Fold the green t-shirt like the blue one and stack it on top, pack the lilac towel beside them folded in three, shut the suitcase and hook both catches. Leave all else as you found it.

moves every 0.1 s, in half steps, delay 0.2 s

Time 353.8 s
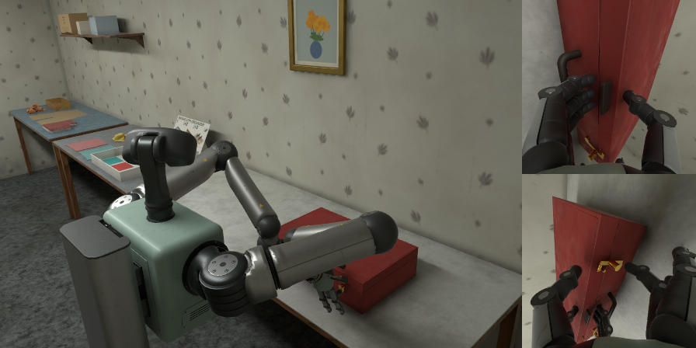C522 R553710540559562553475576440064t500449645i523592637m500531647r477592637e560624465 L532711577559561553547420538041t500531645i523472647m500471647r477471646e463612580

R514500505519520518500
R514498508514516514500
R510498510509510508500
R504500510507504504500
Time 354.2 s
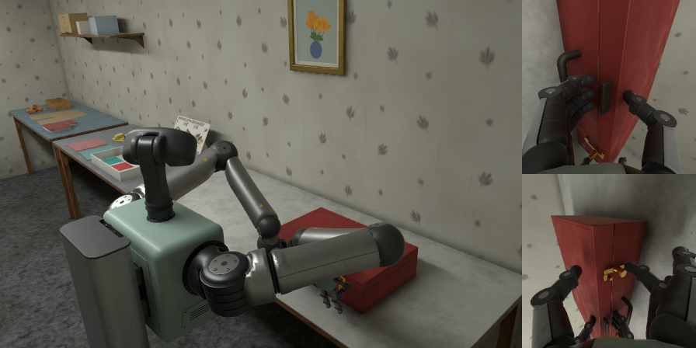C522 R557710541559562553457579456064t500449645i523592637m500531647r477592637e562628459 L532711577559561553547420538041t500530645i523472647m500471647r477471646e463612580

R503500508504502501500
R501498504501502501500 Lt500493499
Rm500499500
Rm500498500
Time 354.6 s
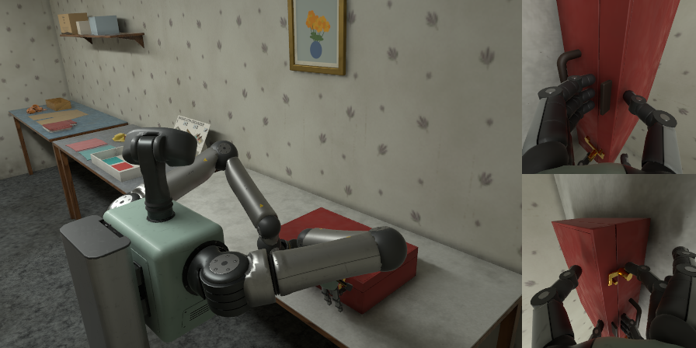C522 R559711543558562553453579461065t500449645i523592637m500532647r477592637e563629457 L532711577559561553547420538041t500530645i523472647m500471647r477471646e463612580

Rm500497500
Rm500496499
R499498499m500496499
R500496497m500495499
R501492496 L496508499
R501492499m500498500 Lt500492499
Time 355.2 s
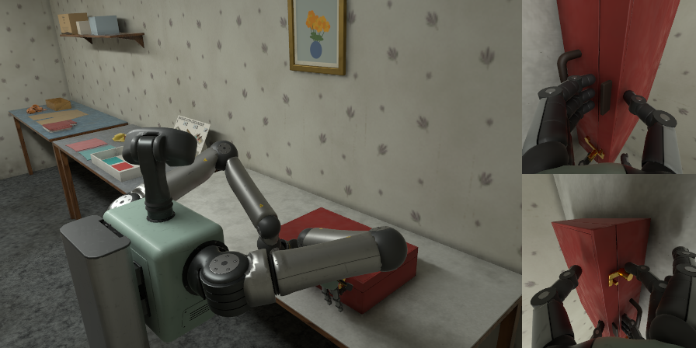C522 R559710543558562553453579461063t500449645i523592637m500530646r477592637e563629456 L532711577559561553547420538041t500530645i523472647m500471647r477471646e463612580

R500492500m500502500
R499494501
Rm500503501
R497498503
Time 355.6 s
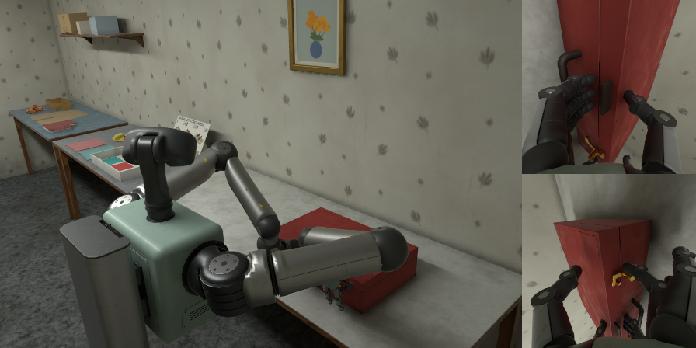C522 R560709543558562553452579461063t500449645i523592637m500529646r477592637e563629455 L532711577559560553547420538042t500531645i523472647m500471647r477471646e463612580

R496498504
R493498504
R493498504
R493498504m500501499 Lt500491499
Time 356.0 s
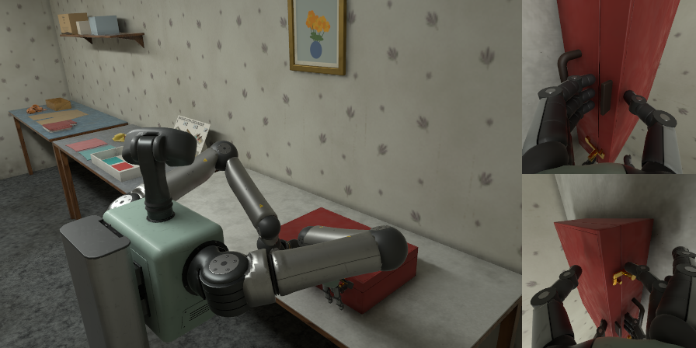C522 R559709543559562553453579461064t500449645i523592637m500531647r477592637e563629456 L532711577559560553547420538042t500531645i523472647m500471647r477471646e463612580

R492498506
R492496509m500502499
hold
R490496507m500502500
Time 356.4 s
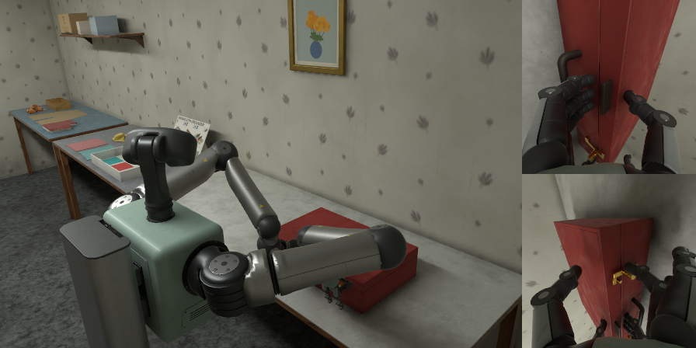C522 R559709543559562552453579460064t500449645i523592637m500531646r477592637e563628457 L532711577559560553547420538042t500531645i523472647m500471647r477471646e463612580

Rm500502501
Rm500501502
Lt500491498
Rm500500502
Rm500500501
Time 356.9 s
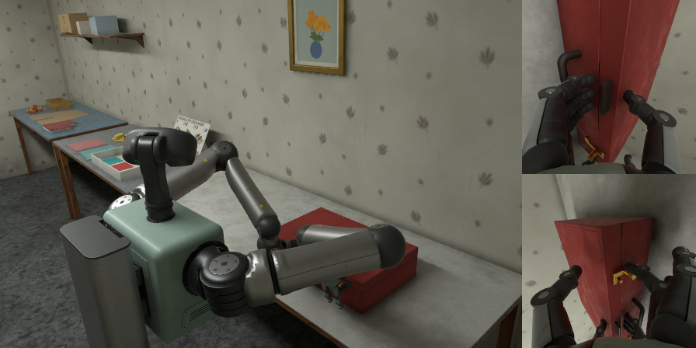C522 R559709543559562552453579460065t500449645i523592637m500531648r477592637e563628458 L532711577559560553547420538041t500530645i523472647m500471647r477471646e463612580

Rm500500499
R492498509
R490498510m500501497
R487498510
R486498512
R486496512m500501500
R487496510m500502502
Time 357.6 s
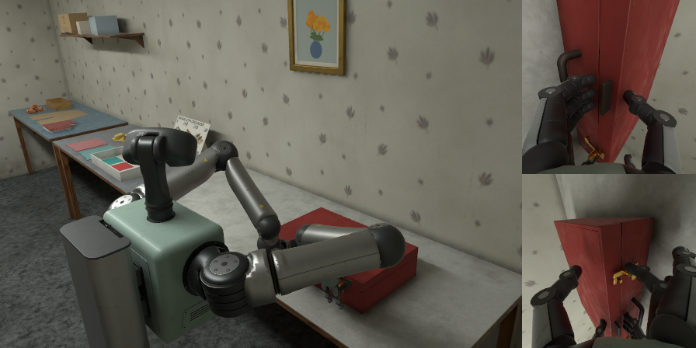C522 R559709544559562552453579460064t500449645i523592637m500531645r477592637e562628459 L532711577559560553547420538041t500530645i523472647m500471647r477471646e463612580

R486496512m500501503
R485498513m500499503
Rm500500503
Rm500501502
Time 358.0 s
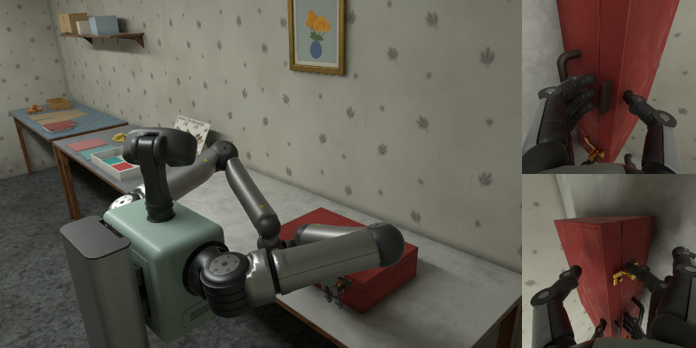C522 R559709544559562552454579459064t500449645i523592637m500530647r477592637e562628460 L532711577559560553547420538041t500530645i523472647m500471647r477471646e463612580

Rm500503501
Rm500505500
Rm500506498
Rm500507498
R486498514m500508498
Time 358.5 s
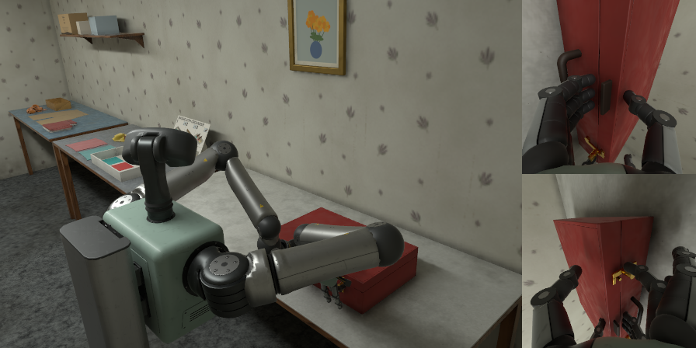C522 R558709544559562552454579459064t500449645i523592637m500530647r477592637e562628460 L532711577559560553547420538041t500530645i523472647m500471647r477471646e463612580

R483498514
R482498516m500507501
R482498516m500506503
Rm500502503
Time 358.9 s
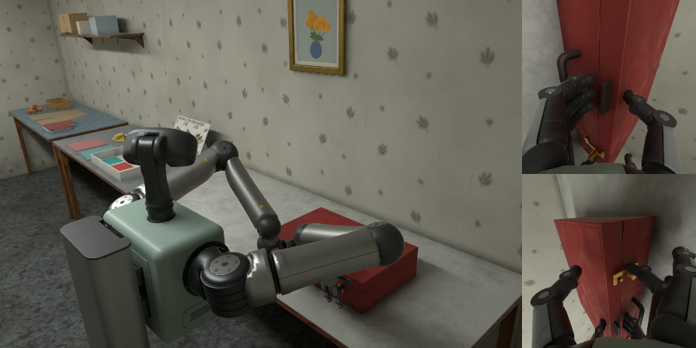C522 R559709545559562552454579459066t500449645i523592637m500532645r477592637e562628461 L532711577559560553547420538041t500530645i523472647m500471647r477471646e463612581

Rm500498503
Rm500498503
hold
hold
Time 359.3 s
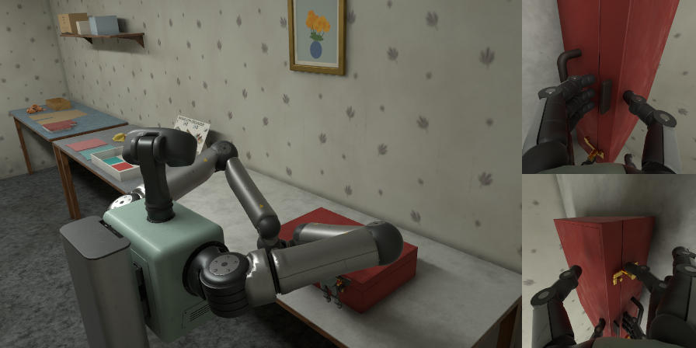C522 R558709544559562552454578458064t500449645i523592637m500530647r477592637e562628461 L531711577559560553547420538041t500530645i523472647m500471647r477471646e463612581

R490498513m500501500 L497506497
R495498509m500503499 L496502499
R500498503m500504497 L494498497
R504498496m500505497 L493494496
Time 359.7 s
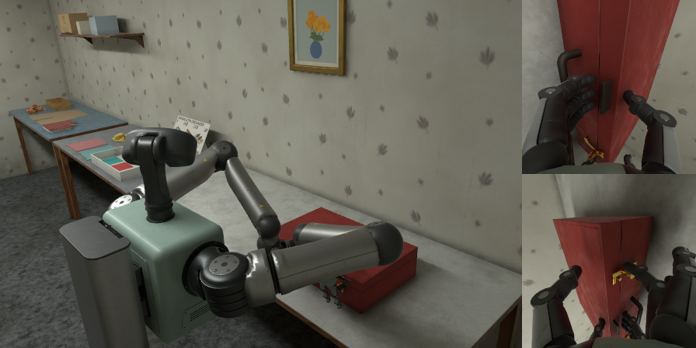C522 R558709544559562552454578459064t500449645i523592637m500530647r477592637e562628460 L531711577559561553547420539041t500530645i523472647m500471647r477471646e462612581

R505498491m500505497 L491492497
R504498490m500503499 L490492499
R503498491m500499501 L487494502t500496499
R500498494m500497502 L482494505t500498500
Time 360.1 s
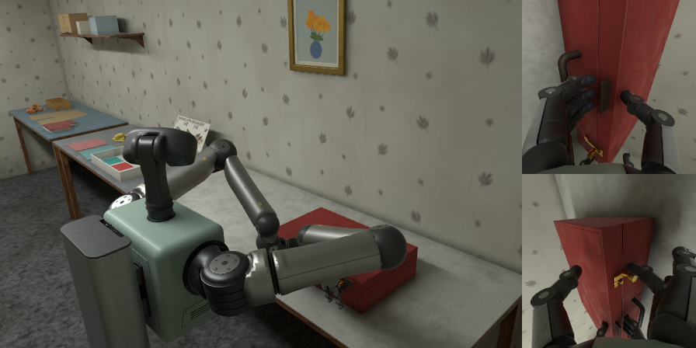C522 R560709543558562553453579460068t500449645i523592637m500535644r477592637e563629456 L530710577559561553547421539036t500525644i523472647m500471647r477471646e462610581

R499500496 L471494510t500501500
R499500496 L462494513t500504501
R499500496m500498501 L455494521t500506501
R500502494m500499501e500496494 L451496528
